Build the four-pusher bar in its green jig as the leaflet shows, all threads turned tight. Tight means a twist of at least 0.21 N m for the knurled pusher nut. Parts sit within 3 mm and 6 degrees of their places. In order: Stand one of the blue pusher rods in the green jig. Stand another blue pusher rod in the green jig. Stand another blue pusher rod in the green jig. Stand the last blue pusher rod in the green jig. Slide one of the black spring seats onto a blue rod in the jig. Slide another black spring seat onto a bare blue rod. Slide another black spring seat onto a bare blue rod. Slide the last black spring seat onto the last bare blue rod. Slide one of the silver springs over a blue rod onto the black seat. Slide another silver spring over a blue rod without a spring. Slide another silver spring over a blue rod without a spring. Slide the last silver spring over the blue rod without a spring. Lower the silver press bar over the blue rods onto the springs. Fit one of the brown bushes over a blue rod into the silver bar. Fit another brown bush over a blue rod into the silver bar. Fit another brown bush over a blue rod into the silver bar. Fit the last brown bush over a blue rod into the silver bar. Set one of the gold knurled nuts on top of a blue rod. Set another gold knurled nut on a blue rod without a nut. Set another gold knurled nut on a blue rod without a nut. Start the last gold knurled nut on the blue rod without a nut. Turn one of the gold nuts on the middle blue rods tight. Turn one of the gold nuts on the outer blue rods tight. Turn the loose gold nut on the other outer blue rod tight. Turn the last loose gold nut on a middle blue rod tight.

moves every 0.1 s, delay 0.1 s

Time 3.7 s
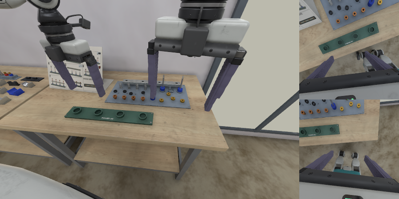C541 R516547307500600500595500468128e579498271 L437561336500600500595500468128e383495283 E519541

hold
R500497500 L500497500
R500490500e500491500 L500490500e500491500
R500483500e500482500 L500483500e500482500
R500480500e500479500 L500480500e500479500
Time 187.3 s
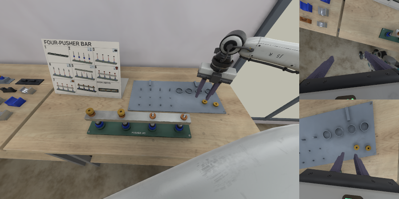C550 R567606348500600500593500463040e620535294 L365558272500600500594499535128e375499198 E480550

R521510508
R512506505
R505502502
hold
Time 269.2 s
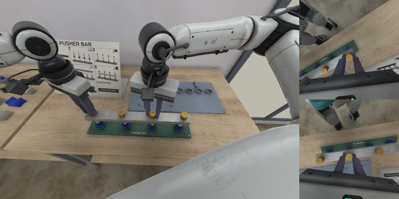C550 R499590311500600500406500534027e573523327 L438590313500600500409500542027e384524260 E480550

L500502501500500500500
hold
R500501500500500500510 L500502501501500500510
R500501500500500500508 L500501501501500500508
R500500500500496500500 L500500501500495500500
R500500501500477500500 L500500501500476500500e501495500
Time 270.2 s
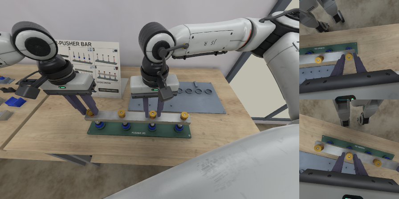C550 R499590311500600500404500471035e573526327 L438590313500600500402500480035e384522260 E480550

R500500500500447500500 L500500500500447500500e501493499
R500500500500447500500e500501500 L500500500500447500500
R500500500500447500500 L500499500500447500500
R500500500500447500500 L500500500500447500500
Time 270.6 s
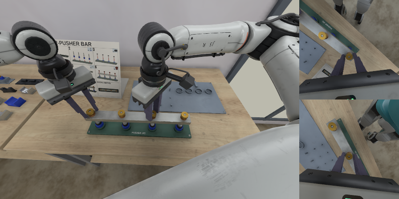C550 R499590311500600500456500410035e572526327 L438590313500600500448500415035e385519259 E480550

R500500500500447500500 L500500500500446500500e501493499
R500500500500447500500 L500500500500446500500
R500500500500447500500 L500500500500447500500
R500500500500447500500 L500500500500447500500e501494499
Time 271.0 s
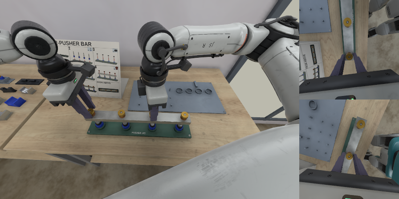C550 R499590311500600500534500406035e572529328 L438590313500600500526500404035e385517259 E480550

R500500500499447500500 L500500500500447500500
R501500500499447500500e501502500 L500500500500447500500
R500501500500447500500 L500500500500447500500
R500500500500446500500 L500500500500447500500e502492499
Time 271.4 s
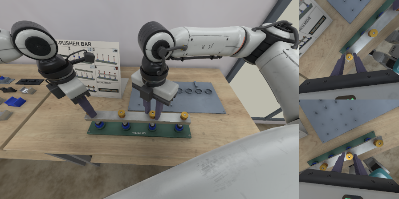C550 R499590311500600500592500460035e572531328 L438590313500600500588500452035e386514259 E480550

R500500500500446500500 L500500500500447500500
R500500500500447500500 L500500500500446500500
R500500500500447500500 L500500500500446500500e502493499
R500500500500447500500 L500501500500447500500
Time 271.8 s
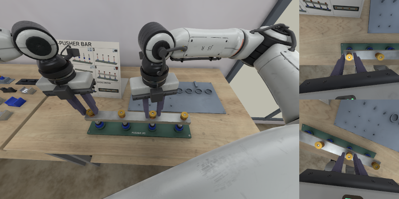C550 R499590311500600500592500539035e572533328 L438590313500600500595500532035e387511259 E480550

R500500500500451500500e500500500 L500500500501451500500e502491498
R500500500500469500500 L500500500500469500500
L500500500500489499500
hold
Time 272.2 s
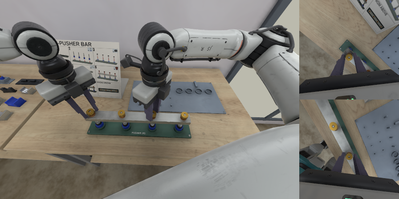C550 R499590311500600500556500583035e572533328 L438590313500600500562500578035e388509259 E480550

R500500500500500500500
R500500500
hold
R500500500500500500478 L500500500500500500478
hold
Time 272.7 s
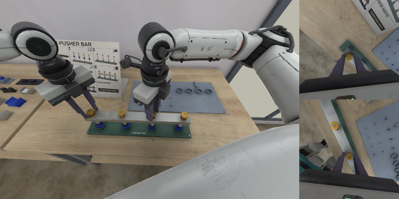C550 R499590311500600500555500583035e572533328 L438590313500600500562500578035e387509258 E480550

hold
hold
hold
hold
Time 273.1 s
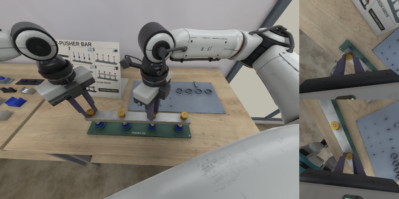C550 R499590311500600500555500583027e572533328 L438590313500600500562500579027e387509258 E480550

R500501500500504500500 L500500500500504500500
R500501500500523500500 L500500500500523500500
R500502500500543500500 L500501500500543500500e499505501
R500502500500552500500 L500501500500551501500
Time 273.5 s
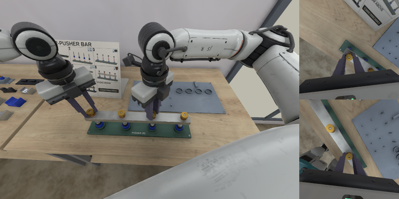C550 R499590311500600500580500560027e572532328 L438590313501600500585499553027e387510258 E480550

R500502500500553500500 L500501500500553501500
R500502500500553500500 L500501500500554500500
R500502500500554500500e501495500 L499501500500553500500e499506501
R500502500500554500500 L499501500500553501500
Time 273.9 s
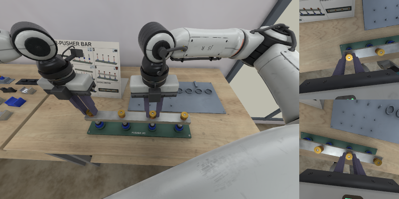C550 R499590311500600500599500484027e572531328 L438590313501600501597499475027e386514259 E480550

R500502500500554500500 L499501500500553501500
R500502500500554500500 L499501500500553501500e499505501
R500502500500554500500 L499501500500554501500
R500502500500553500500 L499501500500554501500
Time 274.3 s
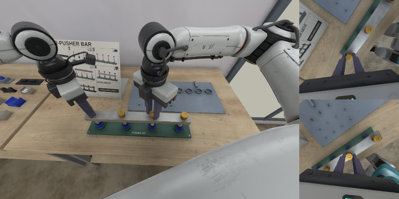C550 R499590311500600500556500417027e572530328 L438590313501600500549500413027e385517259 E480550

R500502500500553500500e500495500 L499501500500553501500e499504500
R500502500500554500500 L498501501500553501500
R500502500500554500500 L498501501500553501500
R500502500500554500500 L499501501500553500500e499504500
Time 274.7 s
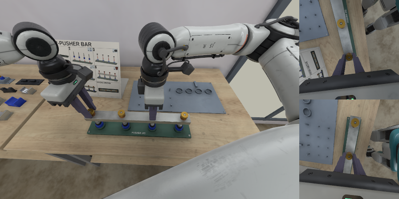C550 R499590311500600500478500402027e572528328 L438590313500600500470500405027e385519260 E480550

R500502500500554500500 L499501501500553500500
R500502500500553500500e499493499 L499501501501554500500
R500502500499553500500 L499501501501554500500
R500502500499554500500 L499501501500553500500e499503500
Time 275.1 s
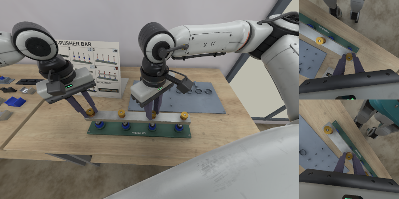C550 R499590311500600500414500449027e573525327 L438590313500600500410500457027e384522260 E480550

R500502500500554500500 L499501501500553500500
R500502500500554500500 L499501501500553501500
R500502500500550500500 L499501501501550501500e500502500
R500502500500531500500 L500501501500531500500
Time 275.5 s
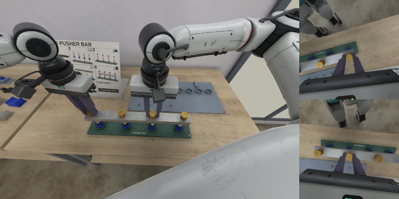C550 R499590311500600500403500525027e573524327 L438590313500600500406500533027e384523260 E480550

R500502500500511500500 L500501501500511500500
hold
hold
R500501500500500500510 L500500501500499500510
R500501500499496500508 L500500501500496500508
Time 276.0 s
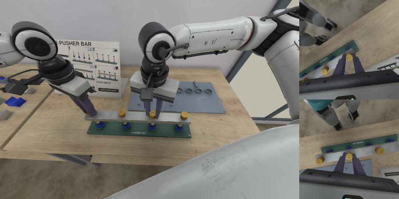C550 R499590311500600500406500535027e573524327 L438590313500600500409500542027e384523260 E480550

R500500500499477500500 L500500501500477500500
R500500500500457500500 L500500500500457500500
R500500500500448500500e499502501 L500500500500448500500e500493498
R500500500500447500500 L500500500500447500500
